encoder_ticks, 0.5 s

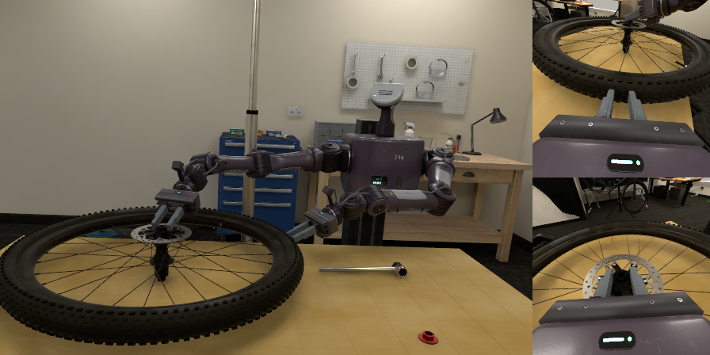R joints 71 73 -54 43 -35 6 -112, 644 -765 151, 88 -26 -40, -29 -96 1, 31. L joints 70 -19 -75 55 -24 -14 -115, 527 -409 89, 34 -86 -37, -93 -37 0, 25. Torso joints 610. Camera 1668 -571 491, -98 6 -20, 5 100 5
2858,2881,1430,2532,1651,2115,777,31,2843,1829,1191,2677,1776,1886,744,25,610

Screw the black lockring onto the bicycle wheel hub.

2928,2845,1404,2425,1593,2197,689,0,2843,1825,1190,2670,1778,1887,743,25,610
